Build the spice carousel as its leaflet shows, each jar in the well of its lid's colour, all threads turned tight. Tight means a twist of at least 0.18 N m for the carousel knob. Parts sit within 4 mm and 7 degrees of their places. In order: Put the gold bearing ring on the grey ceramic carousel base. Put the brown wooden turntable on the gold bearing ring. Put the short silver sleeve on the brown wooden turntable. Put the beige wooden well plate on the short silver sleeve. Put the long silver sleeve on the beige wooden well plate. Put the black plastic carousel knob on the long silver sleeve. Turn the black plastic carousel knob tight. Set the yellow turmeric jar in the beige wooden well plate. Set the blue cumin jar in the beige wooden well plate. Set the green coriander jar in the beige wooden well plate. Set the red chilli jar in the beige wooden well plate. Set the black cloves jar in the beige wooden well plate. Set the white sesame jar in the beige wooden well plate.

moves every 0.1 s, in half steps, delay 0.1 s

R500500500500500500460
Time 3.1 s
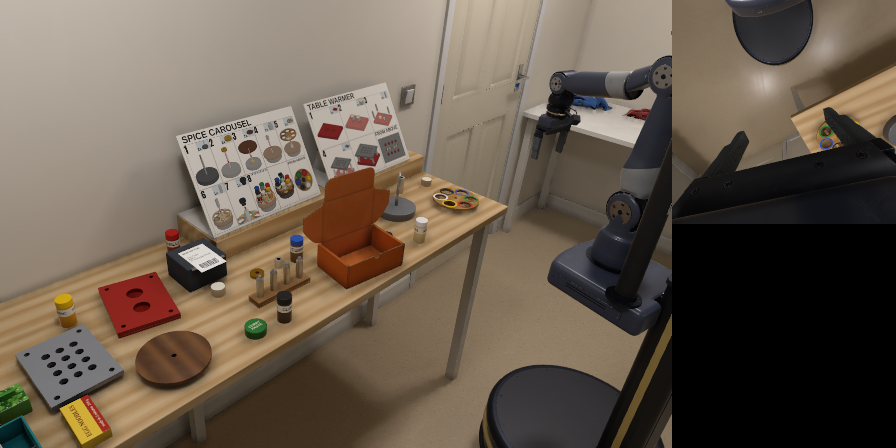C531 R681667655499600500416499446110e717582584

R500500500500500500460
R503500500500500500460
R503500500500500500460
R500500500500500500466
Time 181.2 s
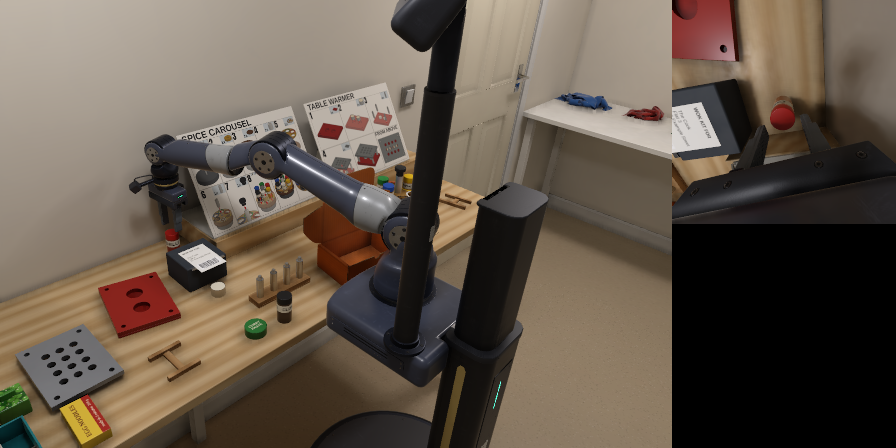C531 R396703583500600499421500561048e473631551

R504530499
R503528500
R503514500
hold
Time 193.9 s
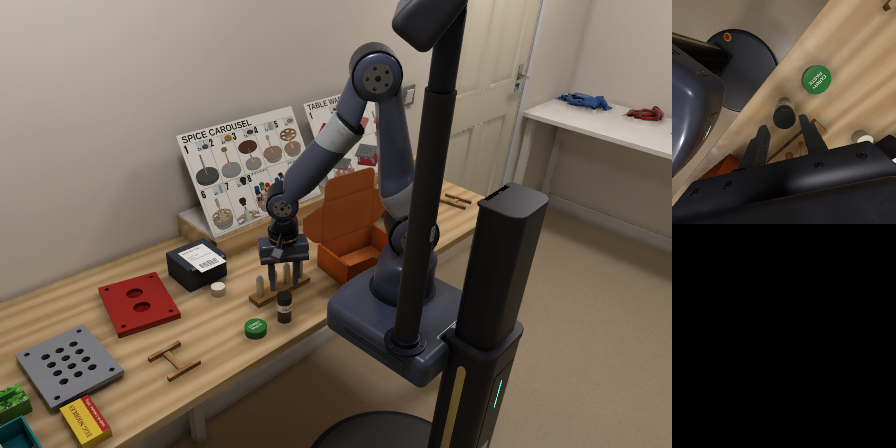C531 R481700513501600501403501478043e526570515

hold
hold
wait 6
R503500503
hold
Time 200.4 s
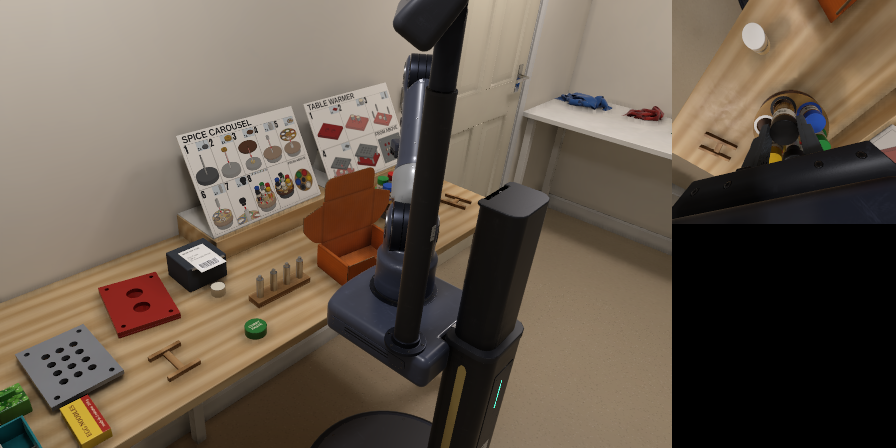C531 R568688646500600500403500476036e560586574

hold
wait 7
R499498496
hold
hold
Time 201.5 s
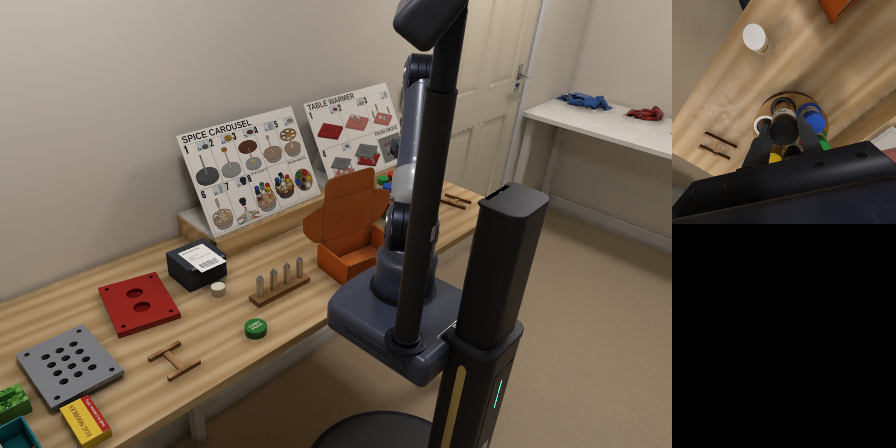C531 R568688645500600499403499475036e560586574

hold
R502504499
R504510499
R503512497
R502514499
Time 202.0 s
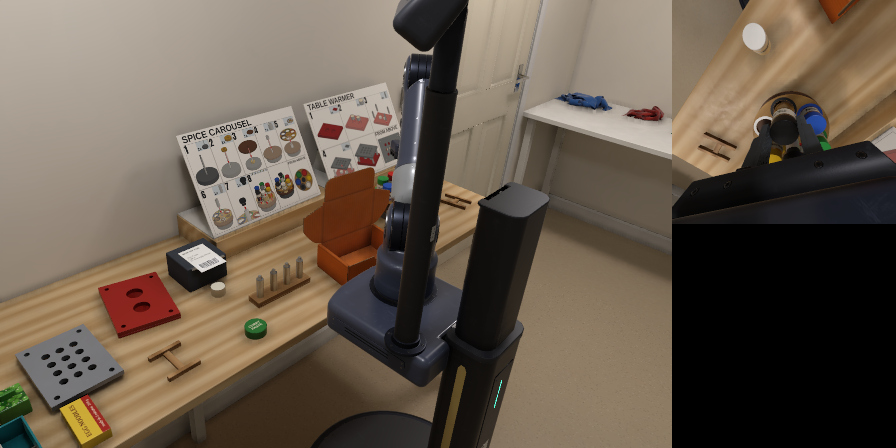C531 R568689645500600499403499475036e560587574

R499516498
R499518498
R499524498
R500530497
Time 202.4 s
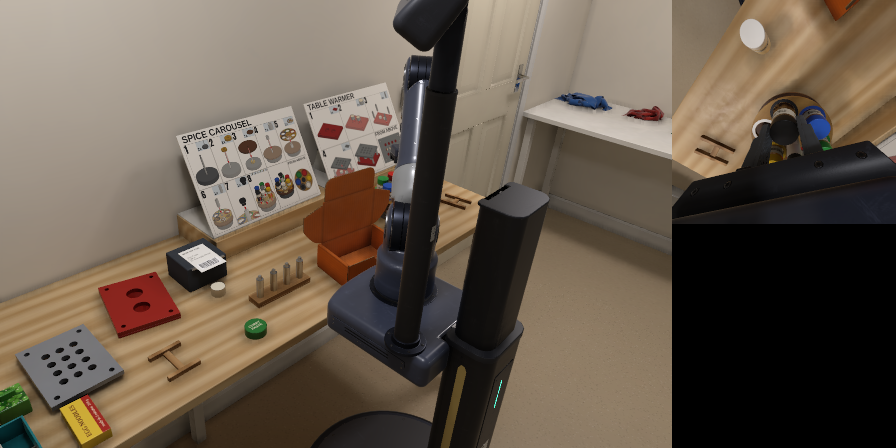C531 R568692645500600500403500475036e561588576

R500528497
R500520497
R499510498
hold
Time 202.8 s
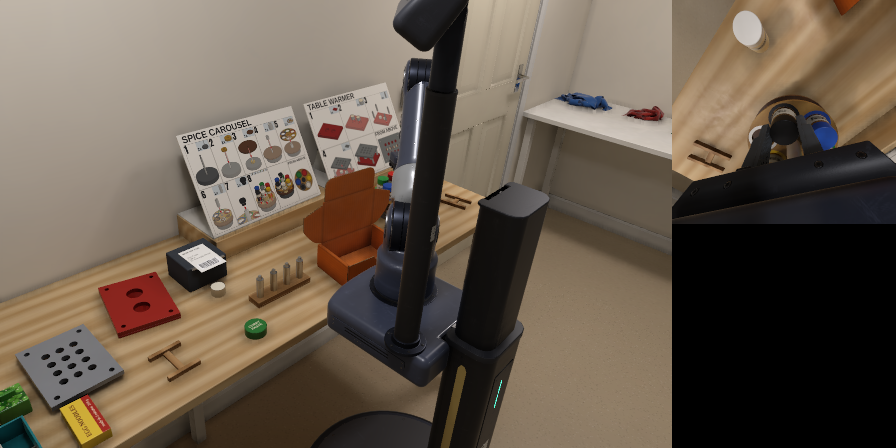C531 R568699645500600500403500475036e561590578

hold
hold
R502498499500500500510
R502498499500500500507
hold
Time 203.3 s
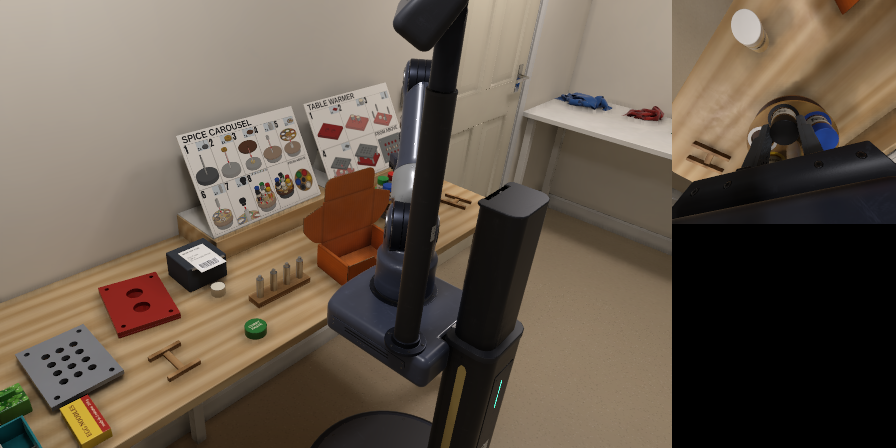C531 R568699645500600500403500475036e561590578

hold
R499488498
R499466498
R502456493500498500500
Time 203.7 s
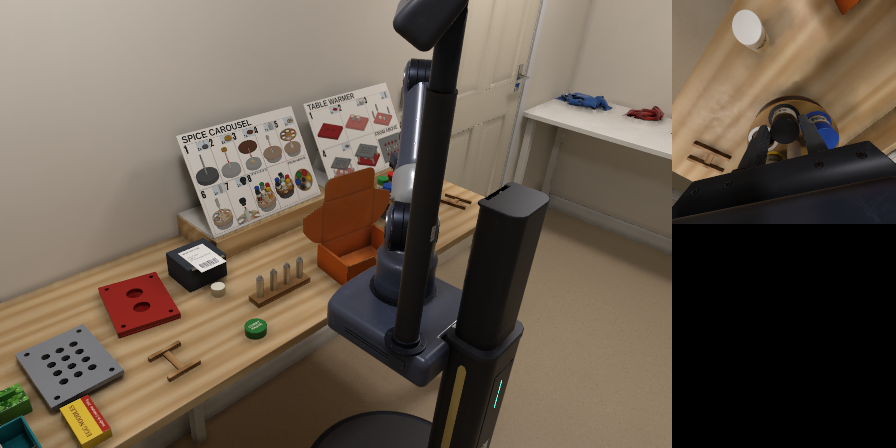C531 R568698645500600499403500475043e561590578

R505464485500494500500
R512484465500486500500
R518502445500476500500
R523516426500470500500
